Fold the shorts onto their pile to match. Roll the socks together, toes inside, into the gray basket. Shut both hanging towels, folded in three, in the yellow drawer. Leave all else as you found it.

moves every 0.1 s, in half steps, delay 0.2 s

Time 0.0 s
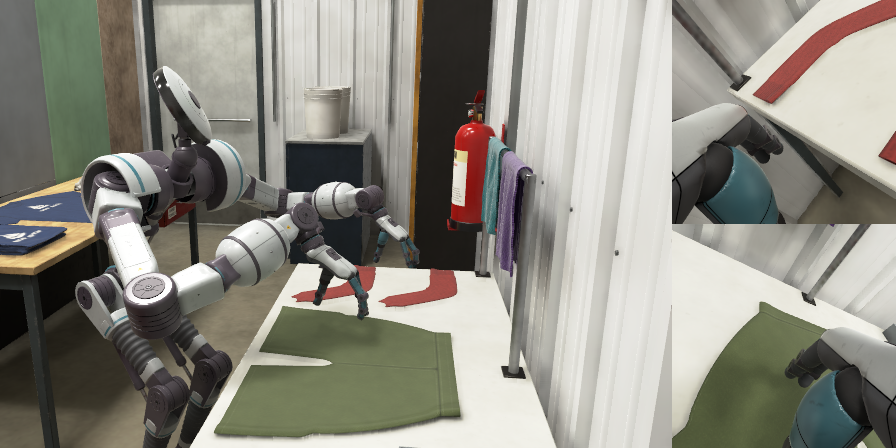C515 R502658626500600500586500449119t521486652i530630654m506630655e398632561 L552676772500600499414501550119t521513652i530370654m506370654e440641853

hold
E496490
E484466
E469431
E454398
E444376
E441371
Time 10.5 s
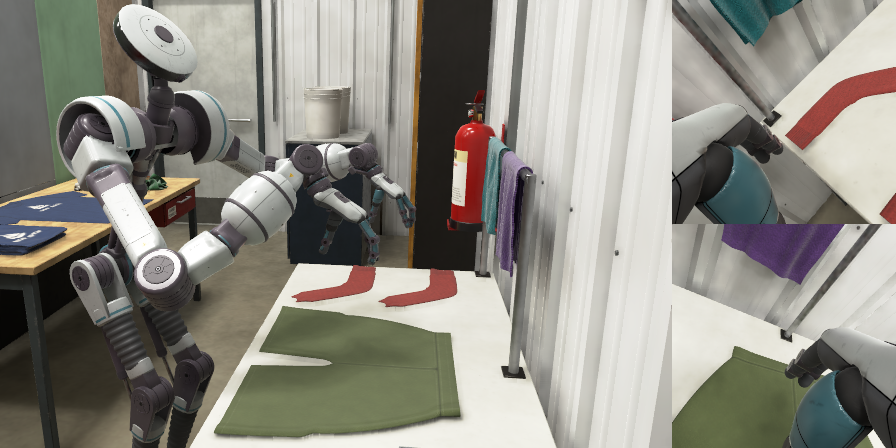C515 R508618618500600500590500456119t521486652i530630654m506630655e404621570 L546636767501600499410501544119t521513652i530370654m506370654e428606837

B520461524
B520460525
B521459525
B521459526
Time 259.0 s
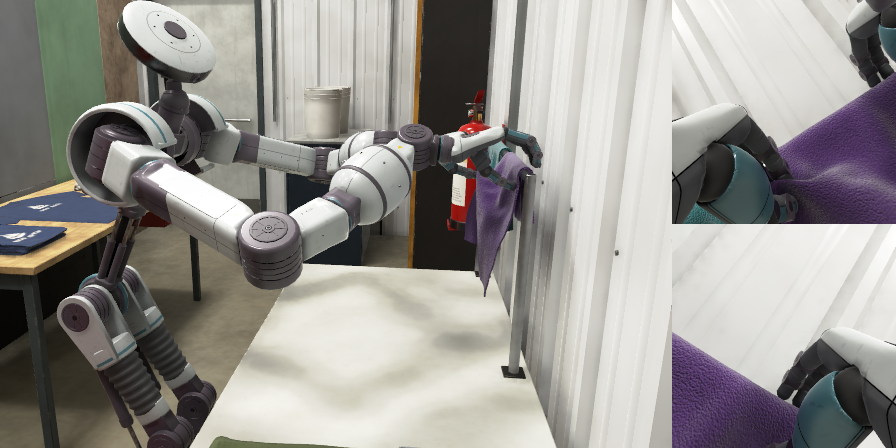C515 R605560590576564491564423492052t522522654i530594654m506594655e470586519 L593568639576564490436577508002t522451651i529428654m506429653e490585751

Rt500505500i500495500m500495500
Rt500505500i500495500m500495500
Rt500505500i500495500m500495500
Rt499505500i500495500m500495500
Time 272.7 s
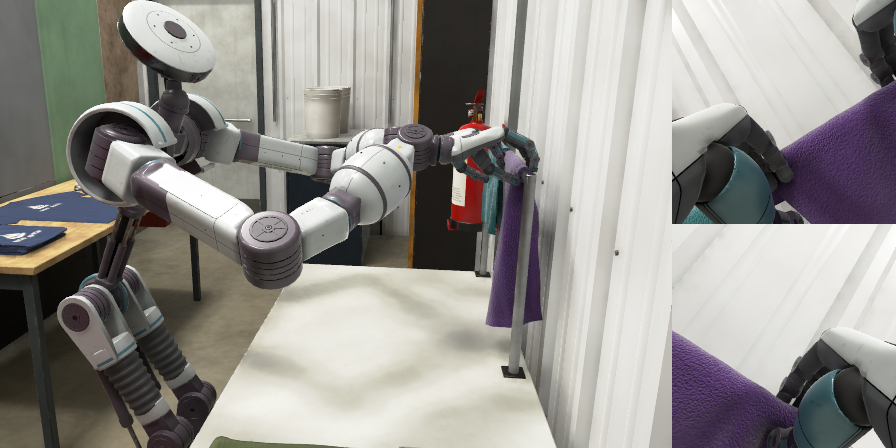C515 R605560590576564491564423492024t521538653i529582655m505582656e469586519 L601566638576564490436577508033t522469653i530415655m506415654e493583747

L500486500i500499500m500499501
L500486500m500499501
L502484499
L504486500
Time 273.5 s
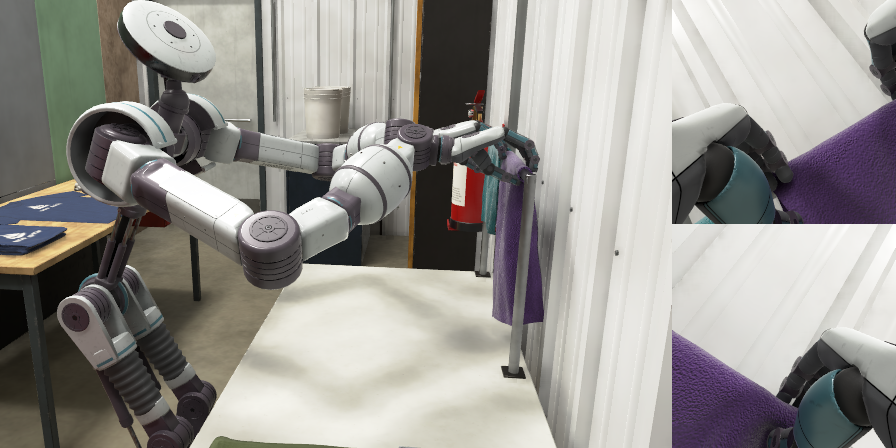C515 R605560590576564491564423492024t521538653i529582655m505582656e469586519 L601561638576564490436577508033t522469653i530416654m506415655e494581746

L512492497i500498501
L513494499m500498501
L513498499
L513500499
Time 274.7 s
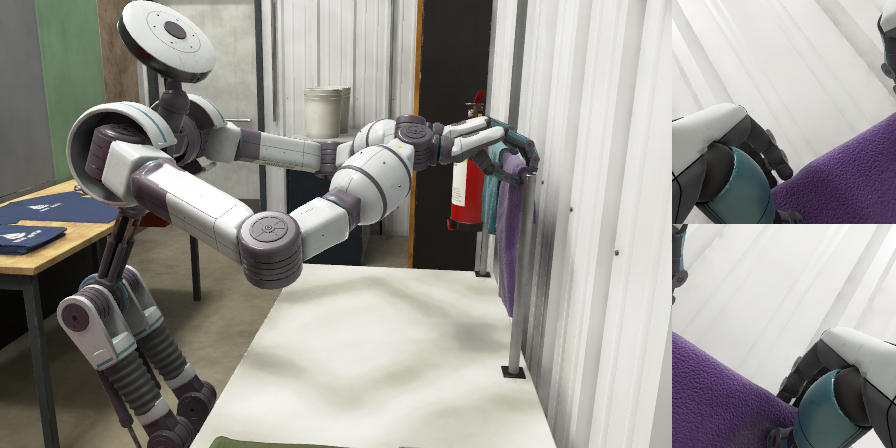C515 R605560590576564491564423492024t521538653i529582655m505582656e470586519 L608558637576564490437577508035t522469653i531413654m506413655e496579743

Lt500494499i499504499m500503499
Lt500492498i500506499m500504499
Lt501491498i500508499m500505499
Lt501493499
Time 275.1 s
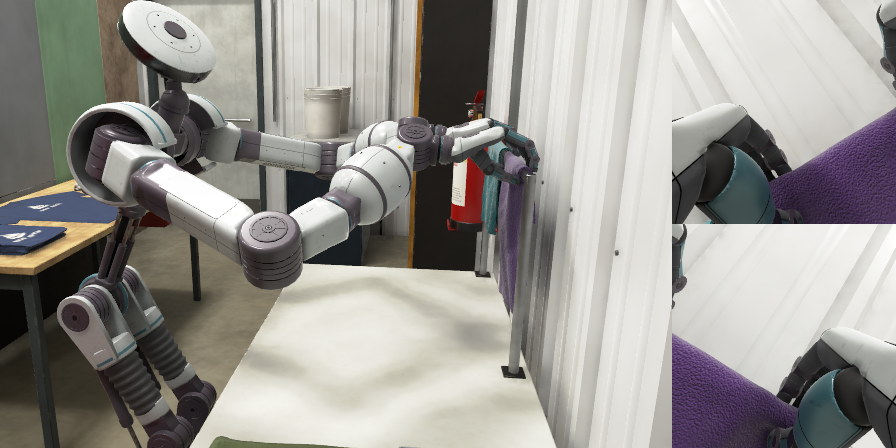C515 R605560590576564491564423492024t521538653i529582655m505582656e470586519 L610559637576564490437577508033t522467653i530413655m506412655e496580742

L500502500t500495499m500505499
L503496501t500495499i500508498m500506499
L504494500i500509498e503488498
L504496500t500494498
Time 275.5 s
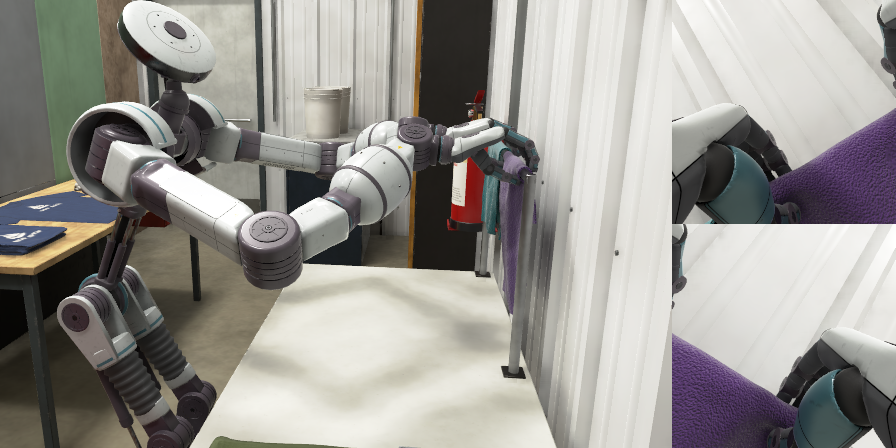C515 R605560590576564491564423492024t521538653i529582655m505582656e470586519 L610559637576564490437577508026t522461652i530414655m506413655e496580742

Lt501492498m500505499
hold
hold
hold
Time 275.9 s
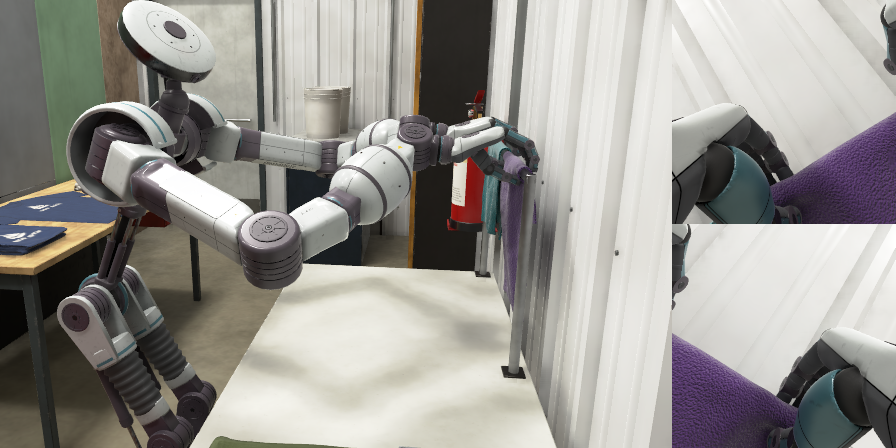C515 R605560590576564491564423492024t521538653i529582655m505582656e469586519 L610558637576564490436577508026t522464652i530418654m506417654e497578742

hold
hold
Li500506499
hold
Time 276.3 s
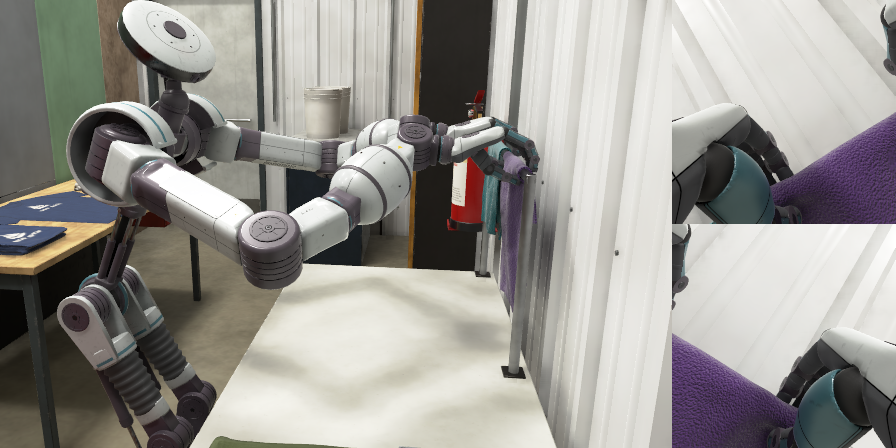C515 R605560590576564491564423492024t521538653i529582655m505582656e469586519 L610558637576564490436577508026t522464653i530418654m506417654e497578742

Lt501490498
hold
hold
Lm500504499
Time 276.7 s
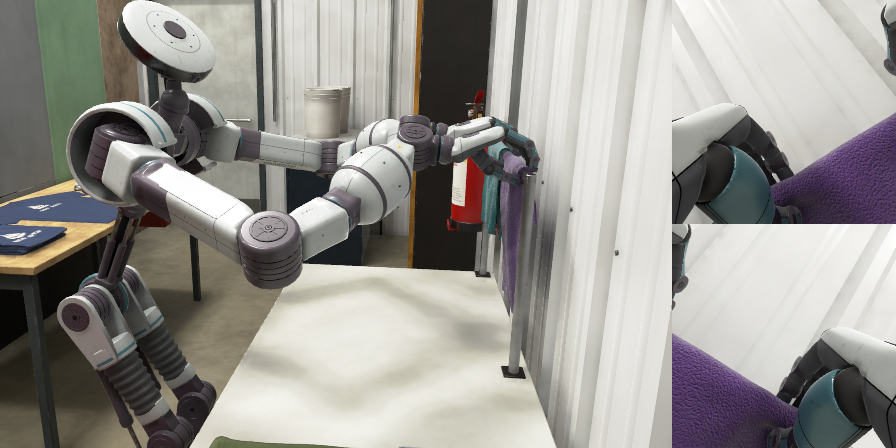C515 R605560590576564491564423492024t521538653i529582655m505582656e469586519 L610558637576564490436577508025t522464653i530418654m506417654e497578742

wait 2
L503500501
L504496500
L504496500t500493498i499504499m500503499
L504494500t500498500i499501500m500501500
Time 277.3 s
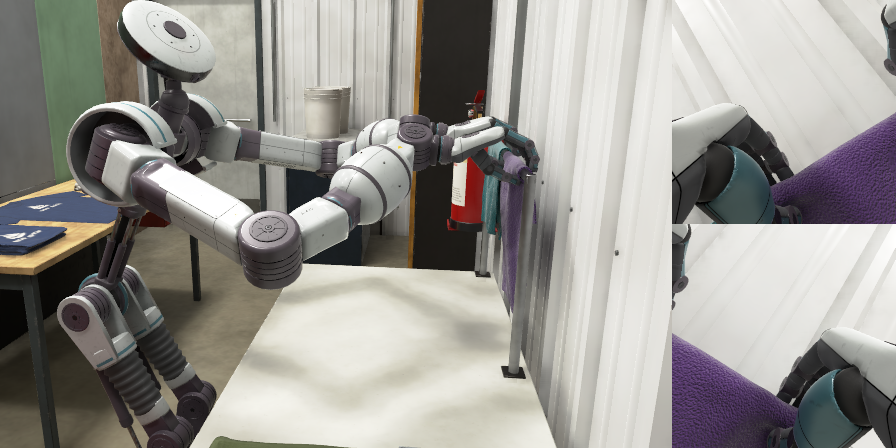C515 R605560590576564491564423492024t521538653i529582655m505582656e469586519 L610558637576564490436577508025t522464653i530418654m506418654e497578742

L502492499t500501500i500498500m500499500
L497490499i500500501m500501500
L493490500t500496499
L489490502t500490498i500504499m500502499
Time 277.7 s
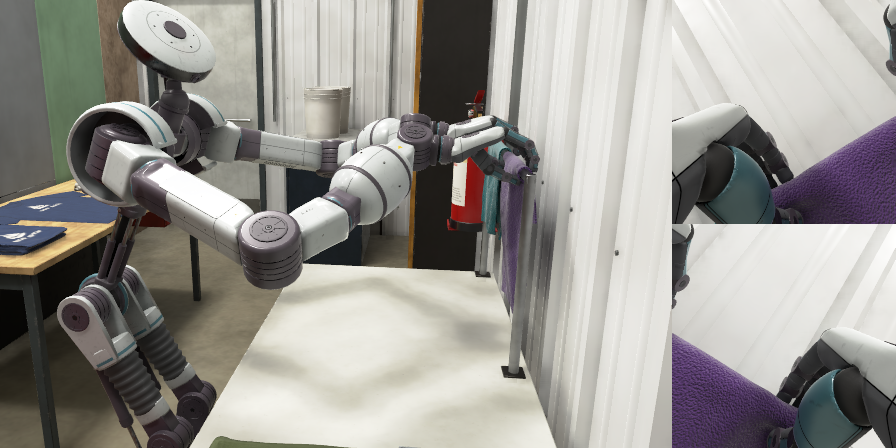C515 R605560590576564491564423492024t521538653i529582655m505582656e469586519 L611558637576564490436577508029t522468654i530418654m506418654e497578741

L489490502t501486497i500506498m500503499
L491490501t501486497i500506498
L496490500
L496492500m500501500
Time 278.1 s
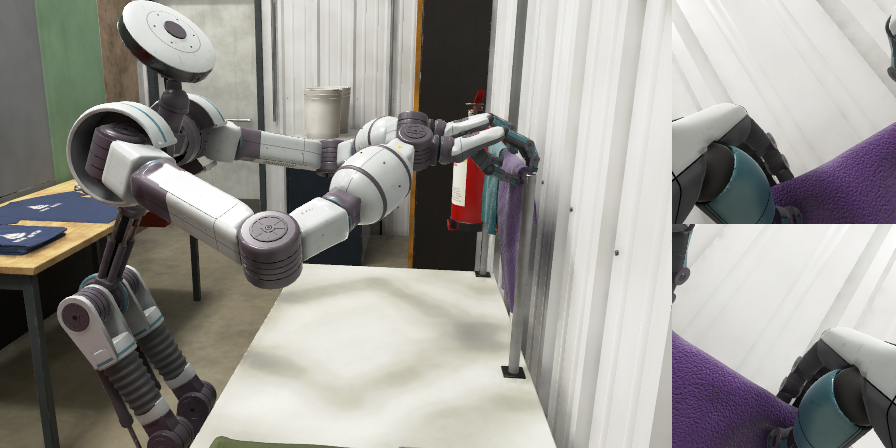C515 R605560590576564491564423492024t521538653i529582655m505582656e469586519 L609556637576564490436577508021t522464653i530423653m506421653e497577742

L491504501m500502500
L487514501t500495499i500501500
Li500502500
L500506500m500501500
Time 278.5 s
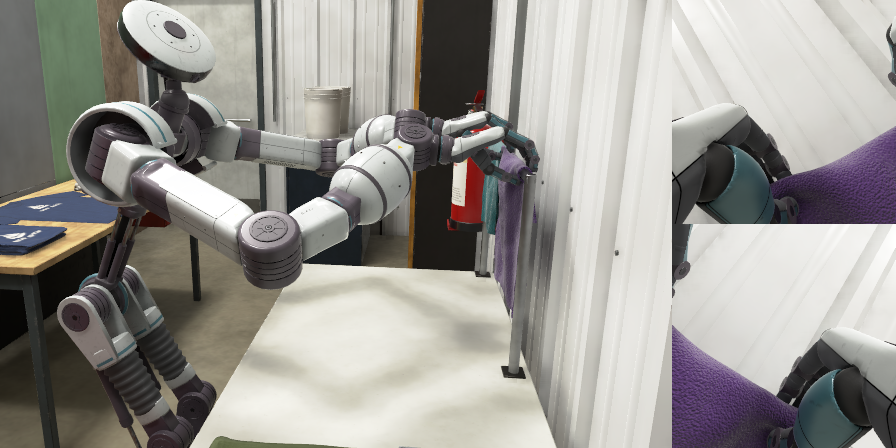C515 R605560590576564491564423492024t521538653i529582655m505582656e469586519 L607556637576564490436577508009t522454651i530425653m506423653e496577743

L506506498t500501500i500501500m500501500
L509510499t500507502i500497501m500498501
L509512499t499512502i500493501m500494501
L511514498t499511502i500493501
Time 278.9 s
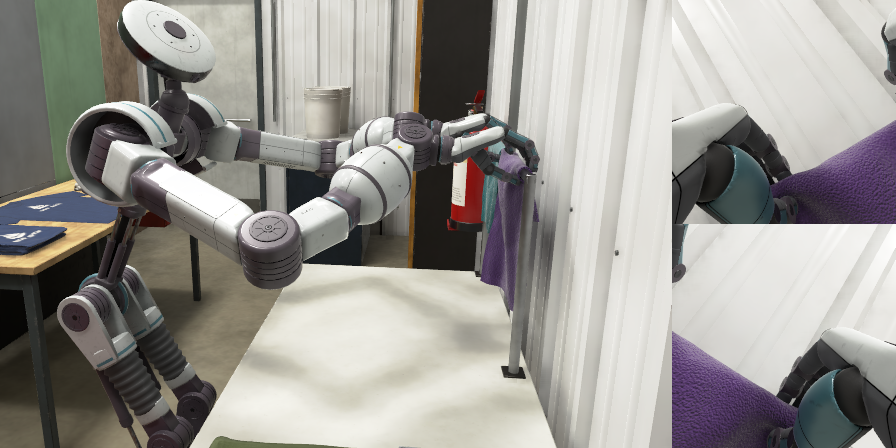C515 R605560590576564491564423492024t521538653i529582655m505582656e469586519 L607556637576564490437577508010t522455651i530425653m506423653e496578743

L511514498i500496500m500496500
L511512498t500498500i500501500m500502500e503496498
L509508499t500494500i500505500m500505500
L507504500i500505500m500501500
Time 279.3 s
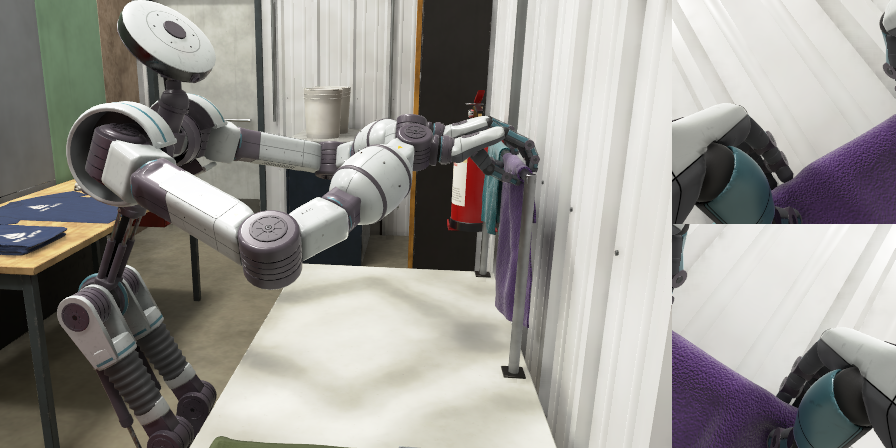C515 R605560590576564491564423492024t521538653i529582655m505582656e469586519 L609558637576564490437577508030t521466653i530415655m505415655e496579742

L506504498t500496500i500503500
L509504499t500495500i500500499
Lt501499499i500503499m500502499
Lt501494498i500506499m501504499
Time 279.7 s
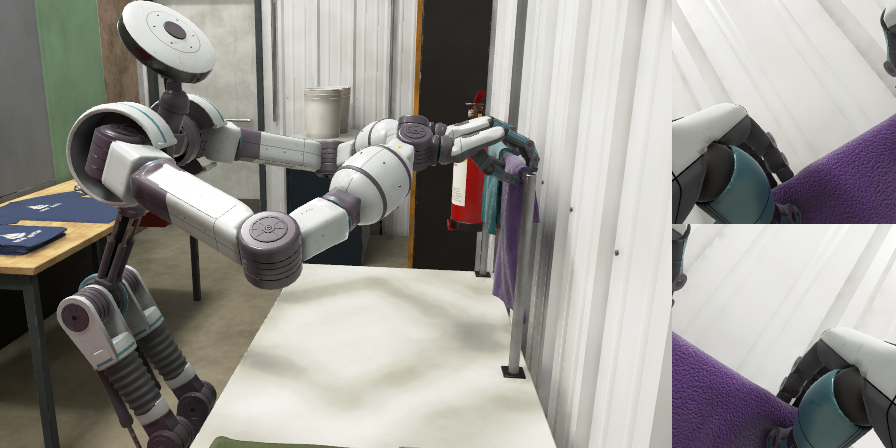C515 R605560590576564491564423492024t521538653i529582655m505583656e470586519 L610558637576564490437577508025t521462654i530417655m505416655e497578742

Lt501489497i500509499m501505499
Lt501486497i500509498m500505499
hold
hold
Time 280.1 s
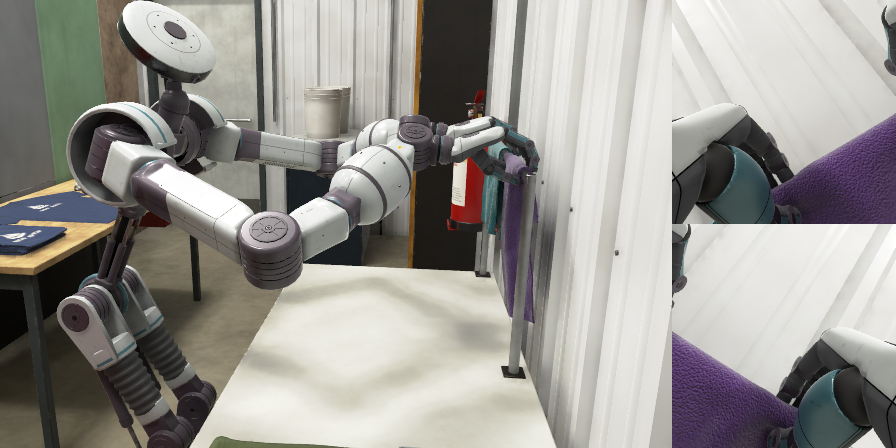C515 R605560590576564491564423492024t521538653i529582655m505582656e470586519 L610558637576564490436577508024t521464653i530419655m506418654e497578742

hold
hold
R493496500 L500500500
R490492499 L497498499
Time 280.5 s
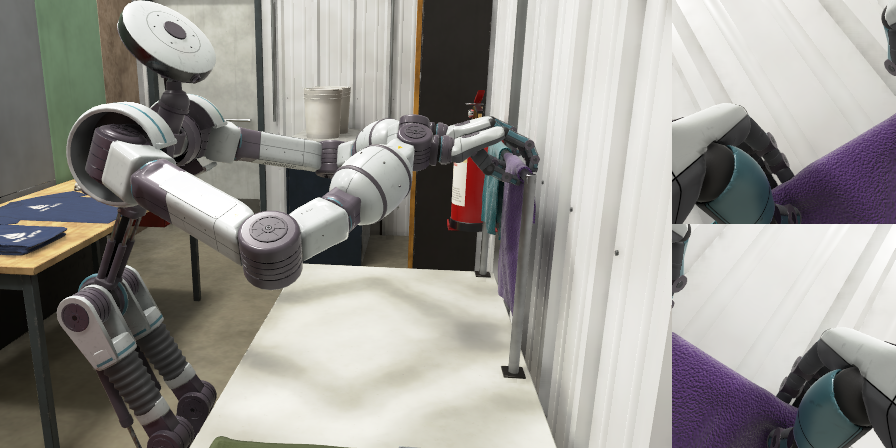C515 R605560590576564491564423492024t521538653i529582655m505582656e470586519 L610558637576564490436577508024t521463654i530419655m505418655e497578742

R487490501 L494496502
R485488502 L491492501
R484486501 L489492502i499509498
R485488502 L488492500
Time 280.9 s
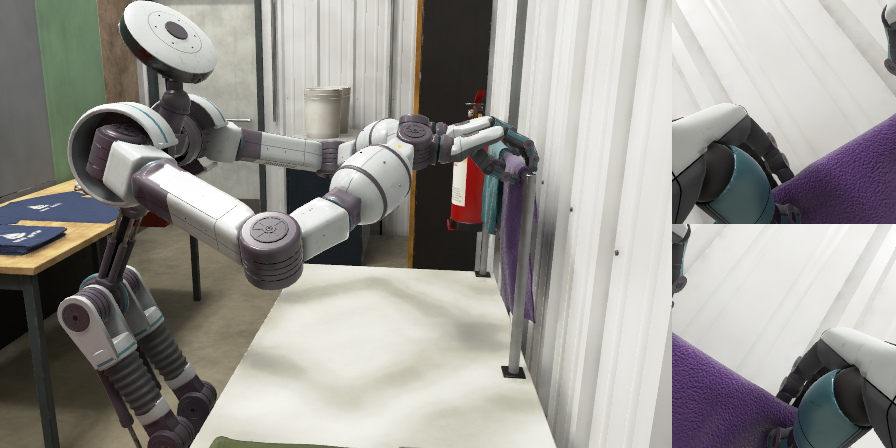C515 R604560590576564491564424492025t521538653i529582655m505583656e469586518 L610558637576564490436577508023t521462653i530419655m505418655e497578742

R491494501 L493494500t501488497m500503499
R498500501 L500498500i500506499
R502500499 L500500500m500502500
R499498498e498492494 L498498501t501495499i500505499
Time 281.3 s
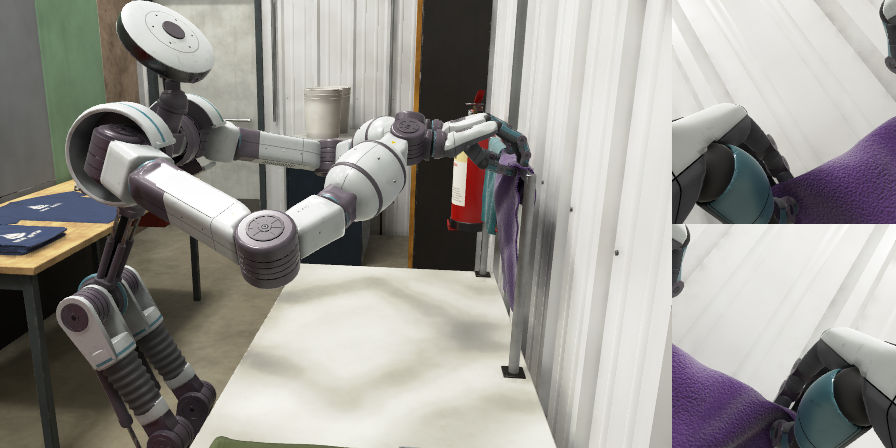C515 R601557590576564491564423492008t522547651i529575653m506577654e469585518 L607556637576564490437577508009t522453651i529425654m506422653e496578743

R497498499i500496499m500498499 L498498501m500502500
R497498499t501504499 L498496501t501494498i500506498m500502499
R497498499m500498499 L497498499
R497496499 L497498499m500502500
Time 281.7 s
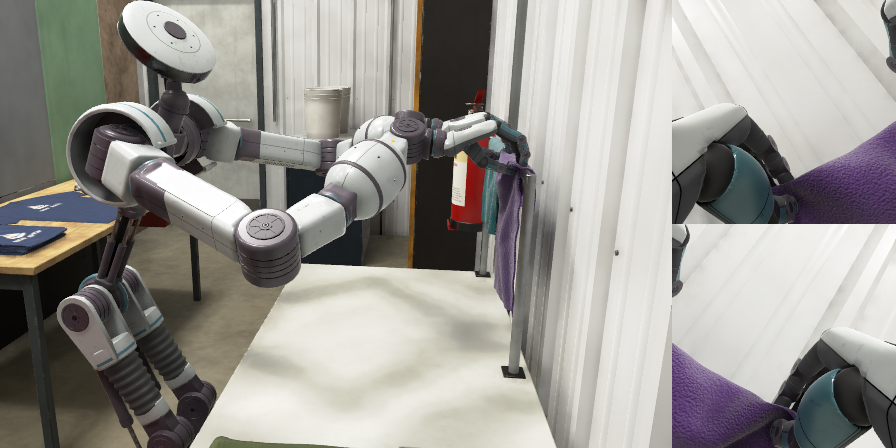C515 R601557591576564491564423492006t522548651i529573653m506576654e469584517 L607555637576564490436577508006t522452652i529426654m506424653e496578743

L497498499
R496498500t500504499m500498500 L496496500
R496496500 L496496500
R494496502i500497500 L494496502
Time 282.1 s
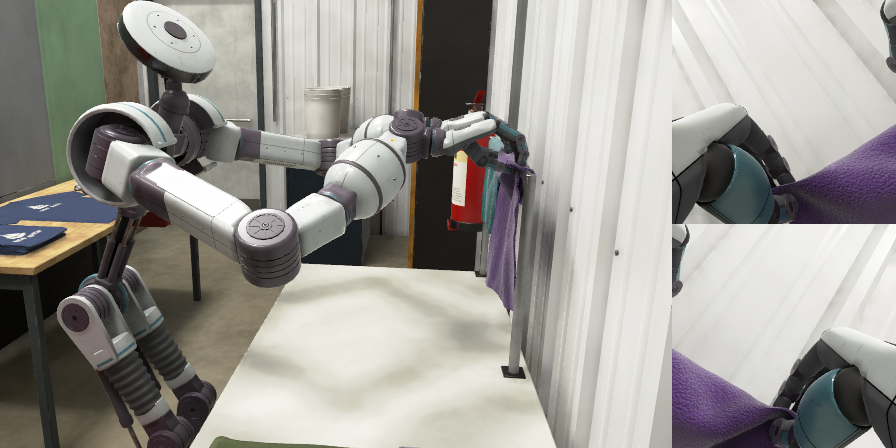C515 R600556590576564491564423492006t522548651i529573653m506575653e469584517 L606555637576564490436577508004t522451651i529427653m506426653e496577743

R492494503 L493494500i500505499
R491494501t500505499m500498500 L491494501
Ri500496499 Lt500494499
L497498499
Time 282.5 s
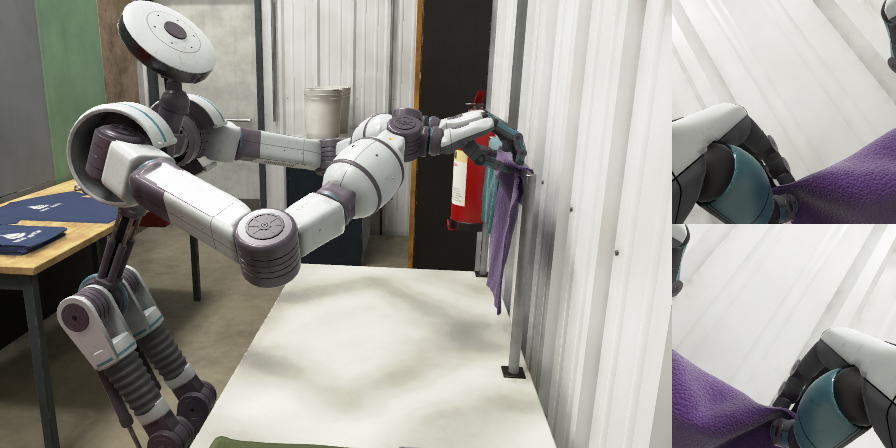C515 R599555591576564491564423492005t522548651i529572653m506574653e469584516 L605554638576564490436577508004t522451651i530427654m506426653e496577744

R500500500t500506498i500495499m500497499
Lt500493498i500506498m500502500
hold
Rt500507498
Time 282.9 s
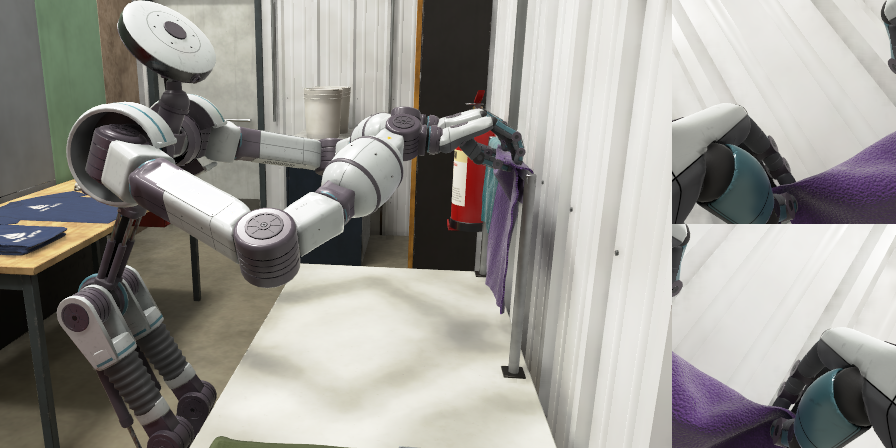C515 R598555591576564491564423492004t522548652i529572654m505573654e468584516 L604553638576564490436577508004t522451652i530427654m506426653e496577744

R492504503t501513496i500491497m501496499 L494504502t501487496i500511497m501503499
R481510503t502518494i500488496m501494498 L481510503t502482493i500514495m501505498
R472516504t502518493i500487495 L470518505501500502500t502482493e489504516
R467518504501500502500t502518493m500494497 L467520504t501481493i499515495m500505498e489504516
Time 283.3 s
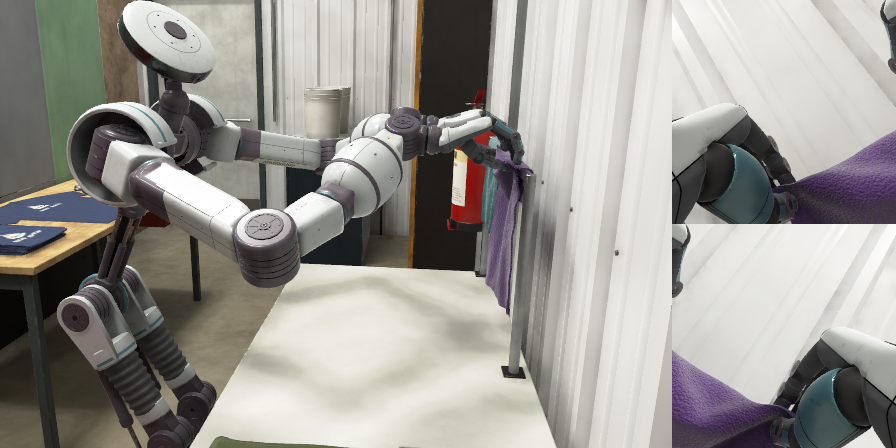C515 R597555591576564491564423492003t522549652i529572654m506573654e468584516 L604554638576564490436577508002t522450652i530427654m506428653e496577744

R467520504 L469522503e489506516
R471528502499500503500t501518493 L471528502499500503500
R475530502499500503500m500494498 L476528503i499516494
R478530502499500503500e486510490 L478530502499500503500t502481492
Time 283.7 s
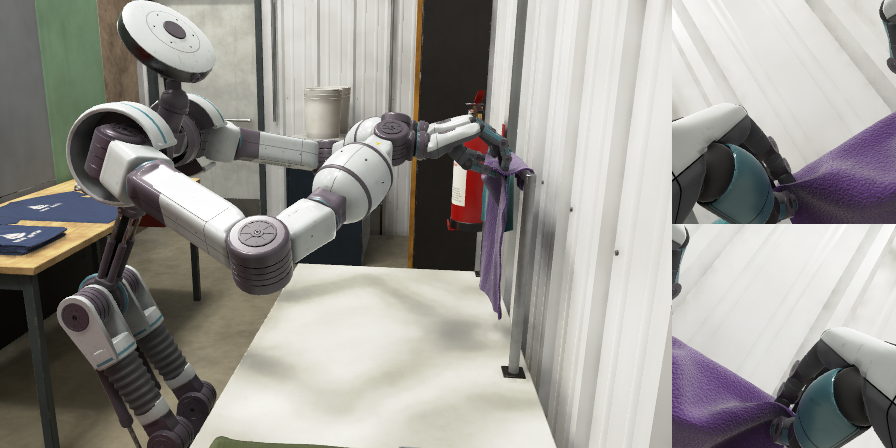C515 R591559592576565491564424492002t523549652i530572654m506572653e465587514 L597558639576565490436576508001t522450652i530427655m506430653e494578747

R479538504e486512490 L481538503502500503500
R482542502499500503500 L481542503502500503500
R482550502500500504500 L482548502500500504500
R482550502500500504500 L481552500500500504500
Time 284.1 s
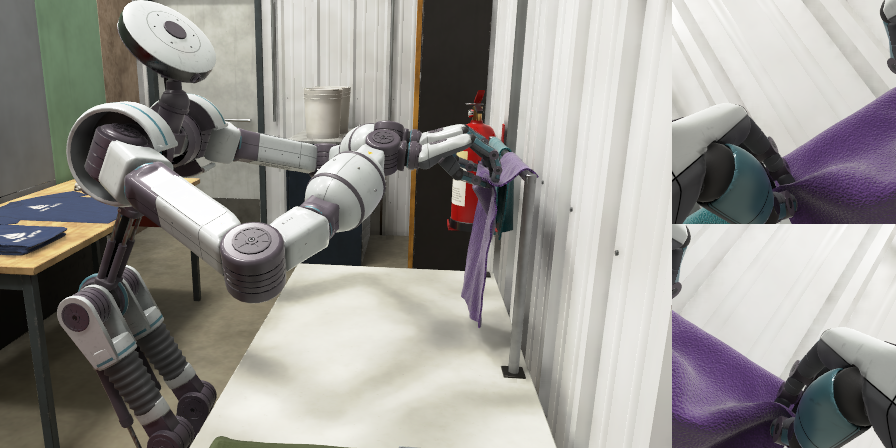C515 R586566592575566491565425492002t522549652i530572654m506572654e462589511 L593565639575566491435575508001t522450652i529427654m506430653e491582750

R481556503500500504500 L479556501500500504500e486520511
R479556504500500504500i499487495 L478556502500500504500e484518512
R474556505502500506500 L474556505502500506500e484518512
R472556504500500507500 L470556505503500508500e484520512
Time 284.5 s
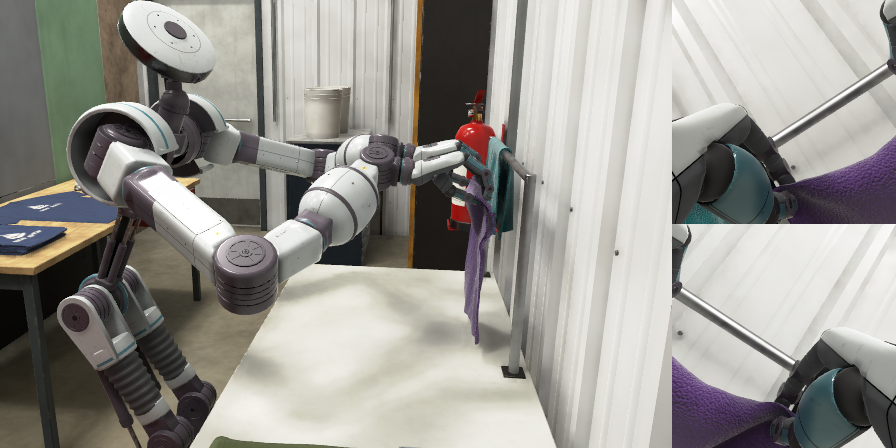C515 R583577593573568491567427492002t522549652i530572654m506572654e459595510 L589576640573568491433573508001t522450652i529427654m506430653e489587752

R467558504501500509500t502519493 L467558504501500509500e484520512
R463554505501500509500 L463554502500500507500e483520514
R457552504 L457552504500500507500e481518515
R454550506500500507500i500486495m501494497 L454550506502500506500e480518517
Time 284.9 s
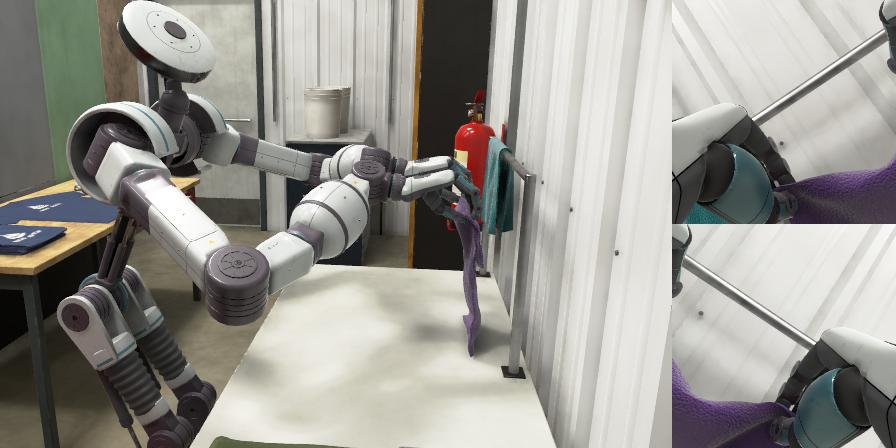C515 R576588594569571492571430491002t522549652i529572654m506572654e455600509 L582587640569572491429570509001t522450652i529428654m506430653e485591755

R449550506501500509500 L449548506503500508500e480516517
R448546507 L448548507503500508500e480516517
R447546506502500506500 L445544507500500507500e479516516
R447546506500500507500 L444546505500500507500e479518516
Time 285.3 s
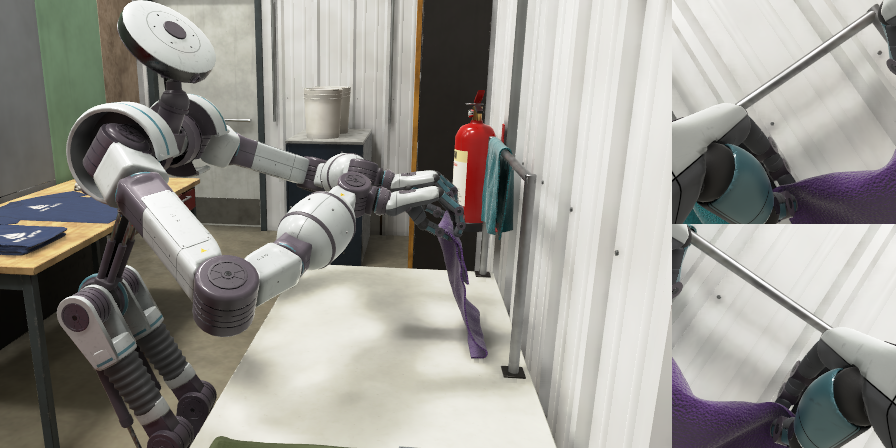C515 R567599595566575492574434491002t522549652i529572654m506571654e450604507 L573598642566575492426567510001t522450652i529428654m506430653e481594758

R447542506500500507500 L447542506502500506500e479516516
R448542507500500507500 L449544506503500508500e480514513
R451544505501502509500 L452544507503498508500e481514512
R455542507501500509500 L453542504501500509500e483514511
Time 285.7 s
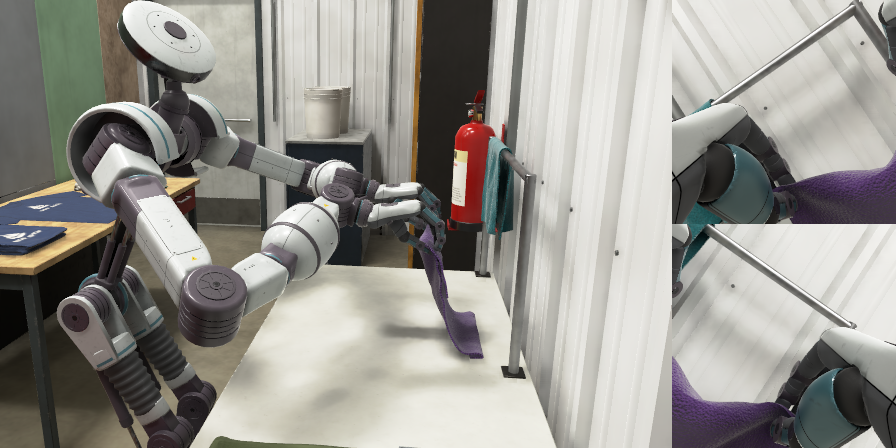C515 R556608596563577492577437491002t522549652i529572654m506571653e444608504 L562607643563577492423563510001t522450652i529428654m506430653e477598762

R457542506501500509500 L456542505500500507500e483514511
R458540505502500506500 L458540505500500507500e483512511
R461536506502500506500 L461536506502500506500
R463536505500500507500 L463534505503500508500
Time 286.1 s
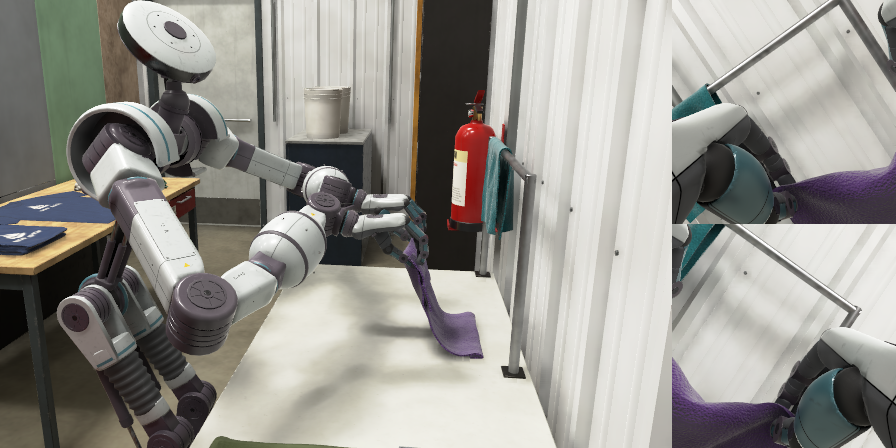C515 R546616597559581493580441490002t522549652i529571654m506571653e439611503 L552616644559580492420559510001t522450652i529428654m506430653e473601764

R466534503500500507500e485506495 L464534504503500508500
R467532504500500507500e484506494 L468532502500500507500
R469530503502500506500e485508495 L469530503500500507500
R470530505502500506500e486510497 L472530504t502480492
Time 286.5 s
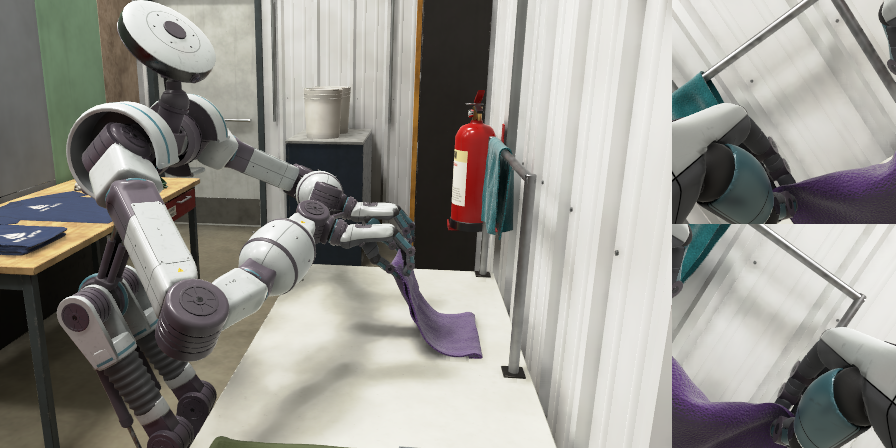C515 R539624598555583493582444490002t522549652i529571654m506571653e435614502 L545623645555583493418556511001t522450652i529428654m506430653e470603766

R472528504500500504500 L472528504502500506500
R475524502500500504500 L473526503
R475526502500500504500 L473524503500500504500
R475526502499500506500 L476524503500500504500
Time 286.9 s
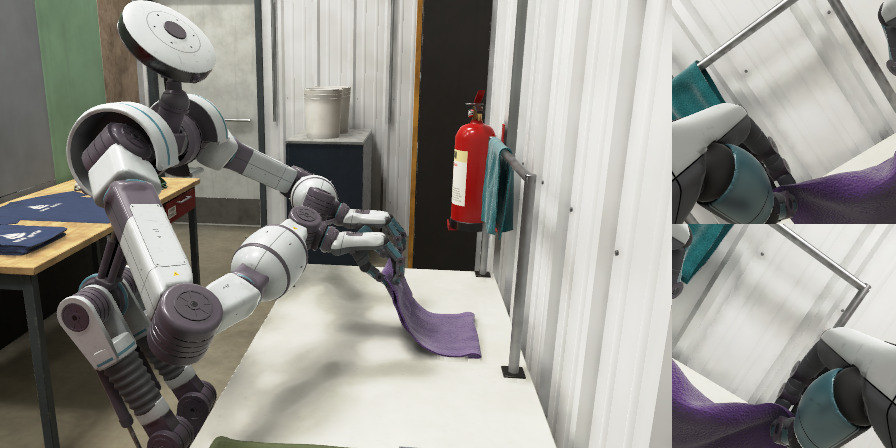C515 R532629599553585494584447490002t522549652i529571654m506571653e432616501 L539628646552585493415552511001t522450652i529428654m506430653e467605767

R481518503500500504500 L481518503500500504500
R491508501 Le501498502
R498502501 L497502499
hold
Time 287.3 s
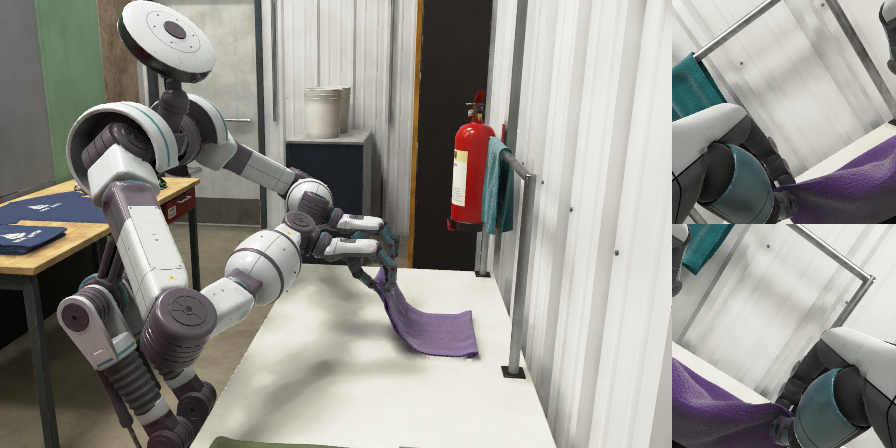C515 R528634599550586494586450489002t522549652i529571654m506571653e429618501 L534633647550587493414550511001t522450652i529428654m506430653e465607768

hold
hold
hold
hold
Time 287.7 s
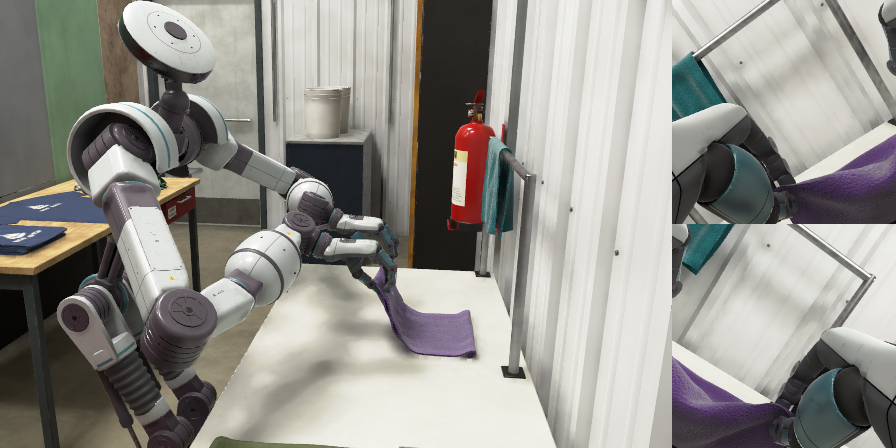C515 R528634600550587494586450489002t522549652i529571654m506571653e429618501 L534633646550587493414550511001t522450652i529428654m506430653e465607768

hold
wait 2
R509500499 L509502499
R517500496e508492502 L518502498
R522500498e511492502 L522502498
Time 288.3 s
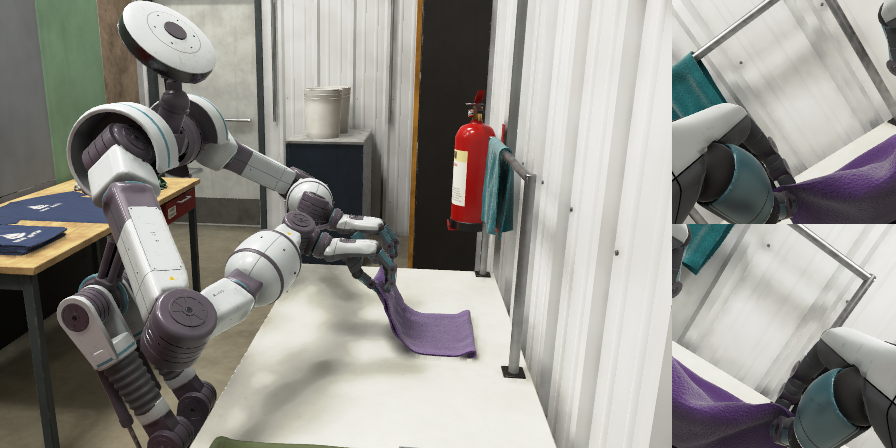C515 R528634600550587494586450489002t522549652i529571654m506571653e429618501 L534633646550587493414550511001t522450652i529428654m506430653e465607768

R524500497e509494504 L524502497
R522504498e508498505 L522504498
R524502497e508498505 L525502498
R527502497e510498505 L527504497
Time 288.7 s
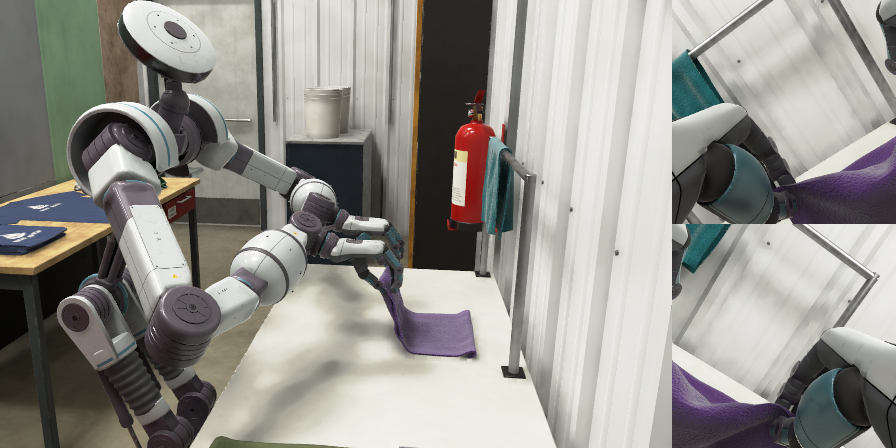C515 R533634599550587494586450489002t522549652i529571654m506571653e431617501 L538634646549587493414550511001t522450652i529428654m506430653e466607767

R528502496e510498505 L528504496
R533504496e512498507 L534506497
R537506495e513498509 L538506497
R538508497e513498509 L537510495
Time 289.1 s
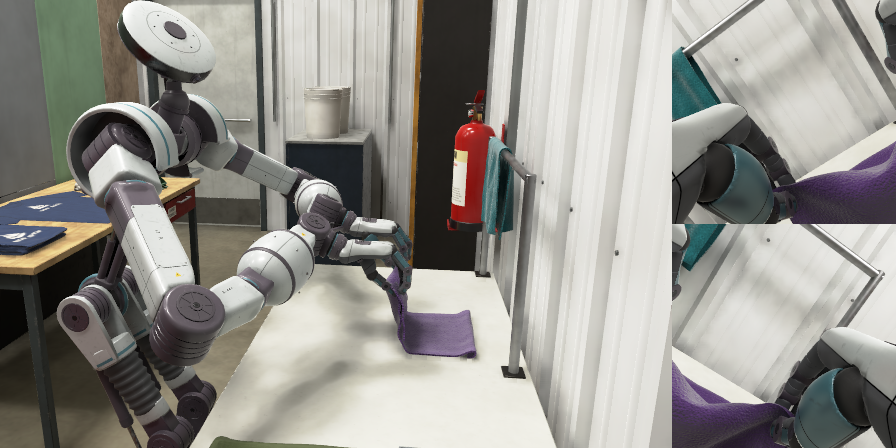C515 R538635598550587494586450490002t522549652i529571654m506571653e432617502 L544634645549587494414550511001t522450652i529428654m506430653e468607766

R534512495e510500508 L533512496
R521518496e503504505 L522518498
R509524499e498508504 L509524499
R498534501e491512504 L498532501
